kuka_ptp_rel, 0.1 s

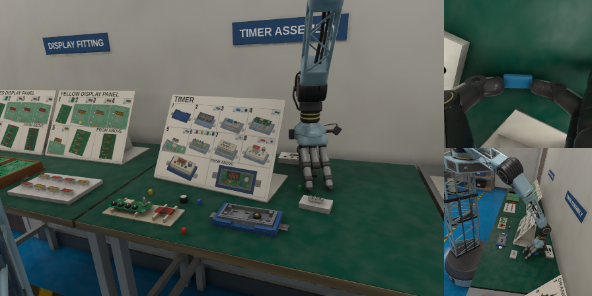R joints 3 95 32 65 117 -36 -10, 768 200 792, 1 0 -100, -47 -88 0, 36, tips 0 -31 158, 30 114 166, 0 28 160, -30 114 165. Torso joints 871. Base. Camera 86 -453 1216, 46 82 -34, 86 -50 -5

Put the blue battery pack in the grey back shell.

PTP_REL {A1 1.11, A2 -1.51, A3 -0.58, A4 2.76, A5 -1.08, A6 1.03, A7 -0.18}
GRIP(31.8)
